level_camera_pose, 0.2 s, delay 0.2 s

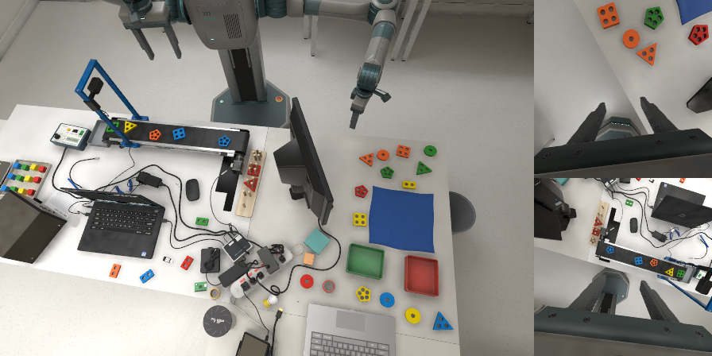R -395 720 776, 0 100 0, -100 0 2, 80. L 283 1146 784, 0 100 0, -50 0 -87, 80. Base. Camera 1265, -8 91 41, 100 9 0
R401680444500600500400500502080 L571787446500600500450500413080 B500500500

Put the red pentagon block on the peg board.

B493627445
